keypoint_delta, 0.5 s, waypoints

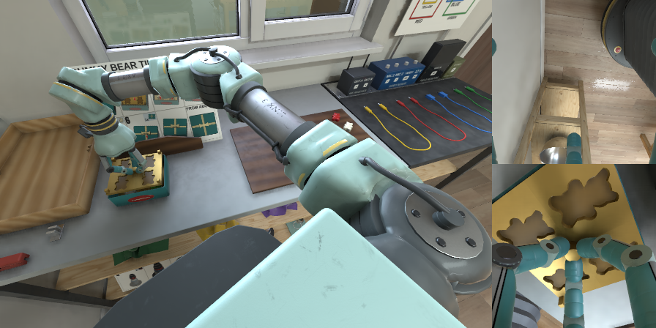R -323 446 354, 2 100 -2, 72 0 69, 9, tips 0 -13 144, 10 6 143, -12 6 145. L -460 357 -179, 0 100 0, 58 0 82, 142, tips 0 82 147, 71 -41 147, -71 -41 147. Base. Head -37 50. Camera 525, 0 77 64, 100 0 0

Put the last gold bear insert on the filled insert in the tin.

R501504500506500508493500495t500518489i478485482m518489489 L500500500 B500500500
